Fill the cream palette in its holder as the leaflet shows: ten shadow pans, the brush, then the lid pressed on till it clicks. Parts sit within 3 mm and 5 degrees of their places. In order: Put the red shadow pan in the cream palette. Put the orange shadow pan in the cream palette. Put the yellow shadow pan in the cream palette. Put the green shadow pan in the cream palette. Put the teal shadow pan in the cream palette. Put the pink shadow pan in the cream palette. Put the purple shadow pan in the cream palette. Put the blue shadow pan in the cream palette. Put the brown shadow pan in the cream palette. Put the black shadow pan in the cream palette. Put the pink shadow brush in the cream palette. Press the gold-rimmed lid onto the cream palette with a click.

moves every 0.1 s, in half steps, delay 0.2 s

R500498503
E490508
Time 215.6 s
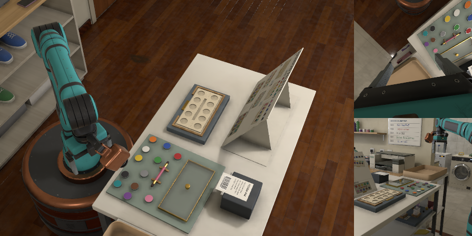C549 R442768433500600500577500563110

E464529
R499498502 E431556
E403578
E394585
E408574
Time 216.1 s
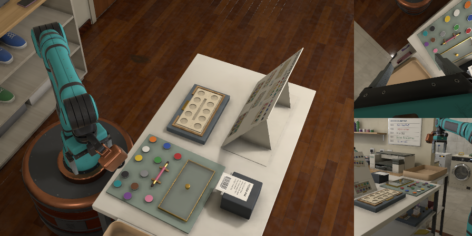C549 R442768433500600500577500563110

E439549
hold
hold
hold
hold
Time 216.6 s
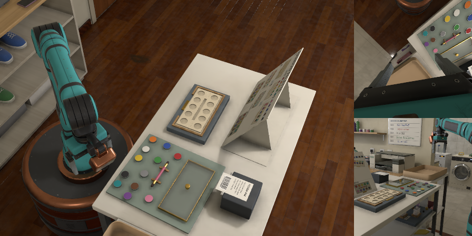C549 R442768433500600500577500563110

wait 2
R506498521497498497465
R514496540494494492500
R525494573490490487500
R535494595486488483500
R543496615483486480500
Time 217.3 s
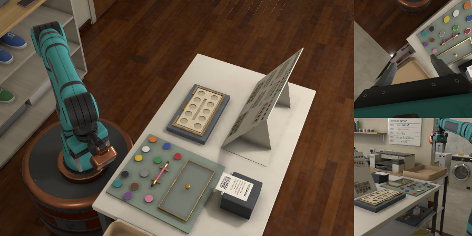C549 R445768439504600497575499566075

R547496624482484478500
R547494627482484478500
R550494629483484477500
R551494629482484476500
R549496628483482475500
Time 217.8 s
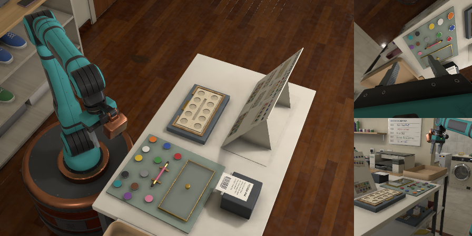C549 R454767462517598487568498573075

R549496630482482476500
R548496629483482475500
R546494626483482475500
R544494621484484475500
R542496614484484477500
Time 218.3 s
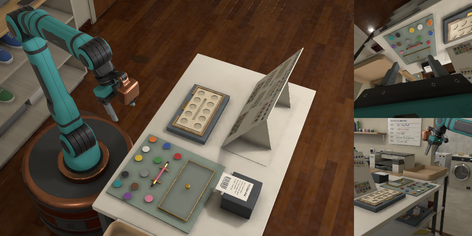C549 R466767492538589476557498582075

R540496610486486478500
R535498594489486483500
R528498574492490486500
R520498548495492491500
R512498526497496495500
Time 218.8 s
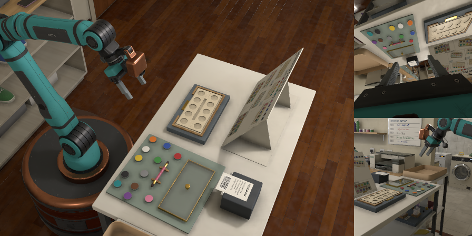C549 R474766514552580472548500588075

hold
hold
hold
R510512493500500500463
R519528481500498500500
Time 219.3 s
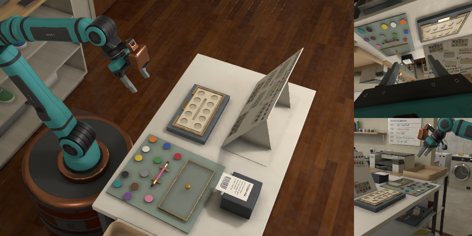C549 R475766517555579471546500589075

R536554465501498502500
R549570455501496502500
R559586448501496502500
R564592441501494502500
R564596439
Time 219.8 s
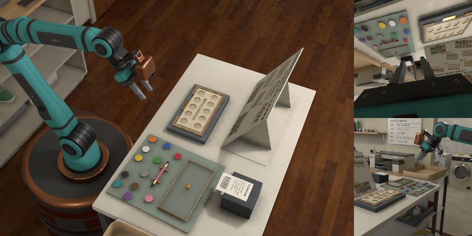C549 R483778510555579473544500590038

R565596437502496504500
R564596439502496504500
R564596439502494504500
R565598439
R562598442499496503500
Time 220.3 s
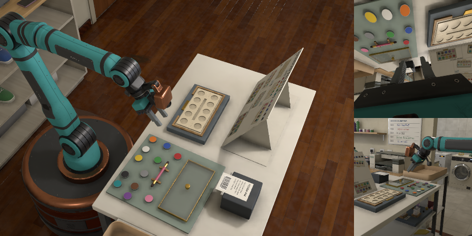C549 R497799496553581476541500591038

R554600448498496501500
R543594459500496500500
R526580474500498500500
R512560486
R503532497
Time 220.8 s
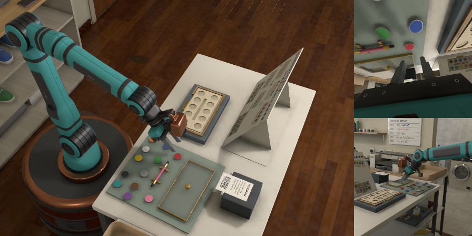C549 R509821485553582478538500592038

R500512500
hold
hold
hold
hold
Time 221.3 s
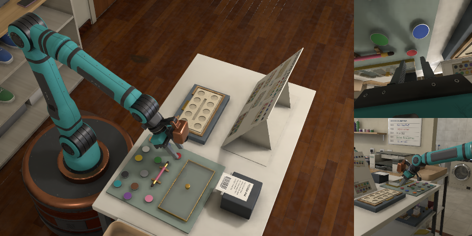C549 R509825485553582478538500592038

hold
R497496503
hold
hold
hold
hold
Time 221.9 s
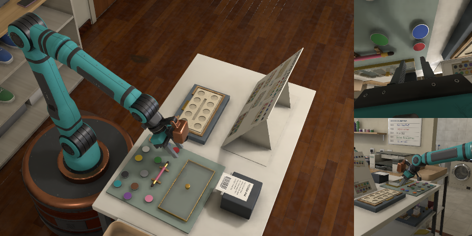C549 R509825485553582478538500592038

R495498515
R493502531
R490514539
R491524536
R494528522
R498522512
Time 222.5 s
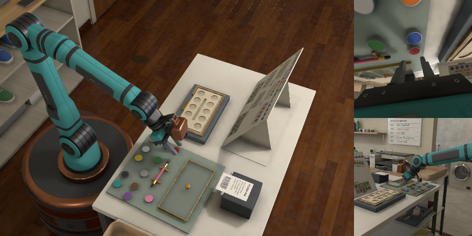C549 R508828491553582478538500592038

R497514503
hold
hold
hold
R500498500500500500485
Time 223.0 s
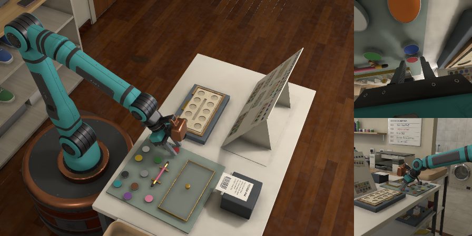C549 R508831492553582478538500592038

hold
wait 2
R499494503
R499478503500500500492
R500460506
R512438523500496500500
